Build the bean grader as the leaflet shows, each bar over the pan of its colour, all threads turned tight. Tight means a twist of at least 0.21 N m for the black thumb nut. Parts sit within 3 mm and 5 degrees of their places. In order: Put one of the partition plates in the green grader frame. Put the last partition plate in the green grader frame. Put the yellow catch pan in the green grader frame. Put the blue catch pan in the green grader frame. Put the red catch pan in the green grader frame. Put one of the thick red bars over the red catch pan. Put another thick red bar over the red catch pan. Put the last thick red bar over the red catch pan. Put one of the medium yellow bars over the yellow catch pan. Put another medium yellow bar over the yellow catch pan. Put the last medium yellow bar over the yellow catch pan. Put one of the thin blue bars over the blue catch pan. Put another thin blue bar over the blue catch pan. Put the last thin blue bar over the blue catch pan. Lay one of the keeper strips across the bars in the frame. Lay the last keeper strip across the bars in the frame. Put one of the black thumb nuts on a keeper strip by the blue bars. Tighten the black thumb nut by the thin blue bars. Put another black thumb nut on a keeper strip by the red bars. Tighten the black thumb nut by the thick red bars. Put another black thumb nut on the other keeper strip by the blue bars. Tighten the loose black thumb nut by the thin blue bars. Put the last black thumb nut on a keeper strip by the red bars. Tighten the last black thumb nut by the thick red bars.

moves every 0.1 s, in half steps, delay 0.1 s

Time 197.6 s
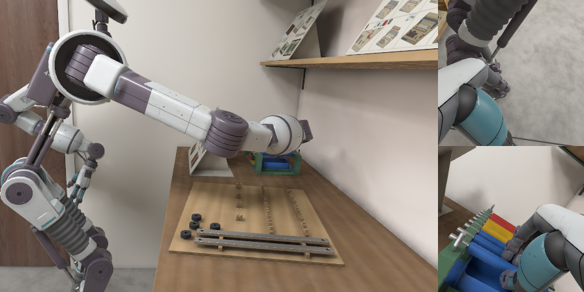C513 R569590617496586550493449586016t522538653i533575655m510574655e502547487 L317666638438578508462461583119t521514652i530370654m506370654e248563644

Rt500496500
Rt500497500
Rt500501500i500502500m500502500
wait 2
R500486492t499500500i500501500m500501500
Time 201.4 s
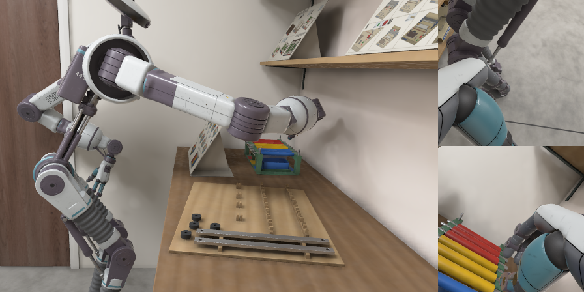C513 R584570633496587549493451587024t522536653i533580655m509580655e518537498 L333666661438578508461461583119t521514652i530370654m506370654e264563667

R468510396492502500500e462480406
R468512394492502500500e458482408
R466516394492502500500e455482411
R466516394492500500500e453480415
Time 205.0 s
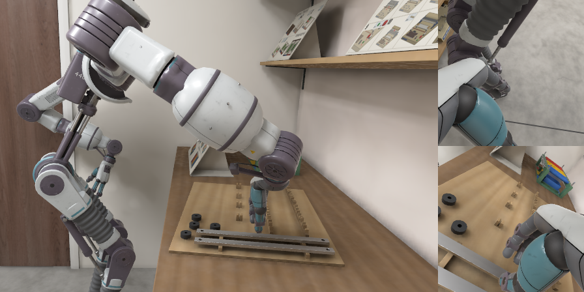C513 R527598450501600504505496600024t522536653i533580655m509580655e436487424 L333666661438578508461460583119t521514652i530370654m506370654e264563666

hold
hold
R500520500
R498538500
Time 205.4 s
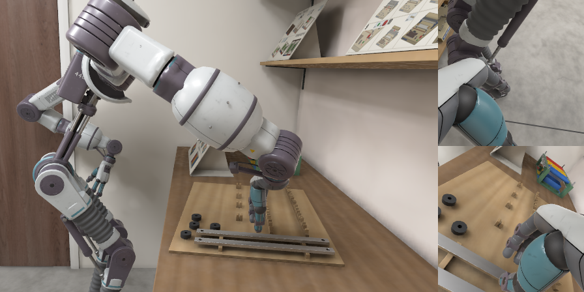C513 R527598451501600504505496600024t522536653i533580655m509580655e436487424 L333666661438578508461461583119t521514652i530370654m506370654e264563667

R498544500
R502534498
R502520500
R500508500
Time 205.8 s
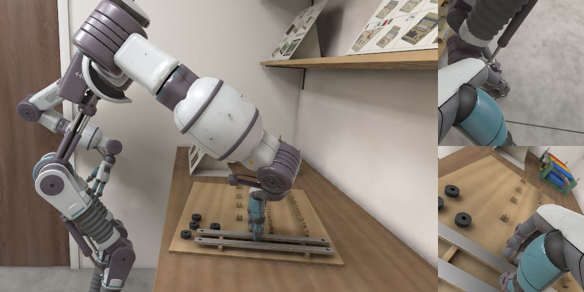C513 R527606450501600504505496600024t522536653i533580655m509580655e439490425 L333666661438578508461460583119t521514652i530370654m506370654e264563667

hold
hold
Rt500501500i500498500m500498500
Rt500504500i500495500m500495500
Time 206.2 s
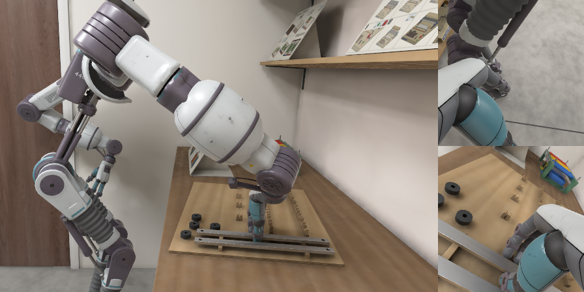C513 R526607450501600504505496600024t522536653i533580655m509580655e439490425 L333666661438578508461461583119t521514652i530370654m506370654e264563667

Ri500495500
Rt500504500i500494500m500495500
Rt500499500i500499500m500499500
Rt501510497i499495498m500495498
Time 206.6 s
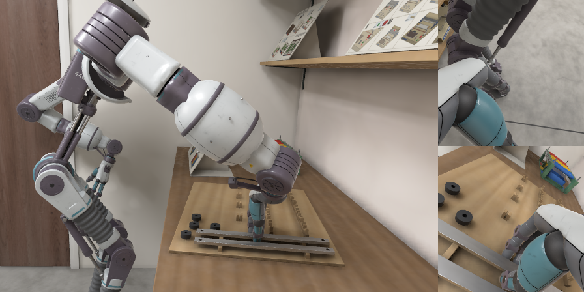C513 R527607450501600504505496600017t522538653i534576655m509576655e439490425 L333666661438578508461461583119t521514652i530370654m506370654e264563667

Rt502522493i498490496m500491495
Rt503530489i498486495m499487494
R500494502i498486495m499487494
R502476506500502500500m499487494
R507456514500504500500i498485495
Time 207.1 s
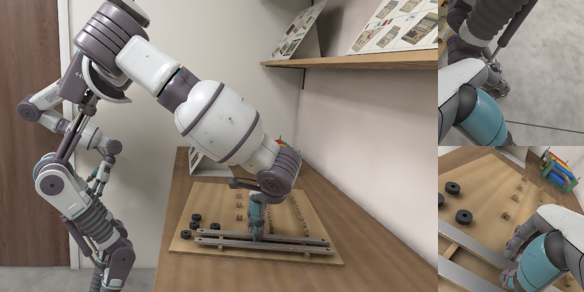C513 R527606450501600504505496600014t522540652i533575654m509575654e439490425 L333666661438578508461460583119t521514652i530370654m506370654e264563667

R518446539500510498500
R530450568500516500500
R539462588500520500500
R546472597500520500500
